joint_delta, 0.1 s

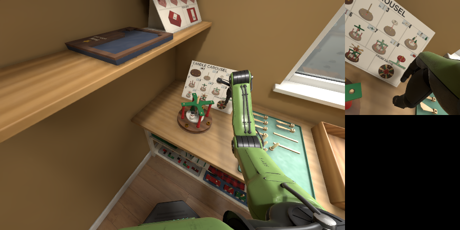R joints 45 24 82 -96 29, 641 -397 190, 1 0 -100, 75 -66 1, 22, tips 15 20 125, 15 71 126, 6 44 74, -10 40 66. Torso joints 668. Base. Camera 129 -8 642, 68 -6 -73, -9 -100 0

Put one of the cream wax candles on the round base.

R500500500500499495t500504500i500495499m500500499r500500500 B500500500
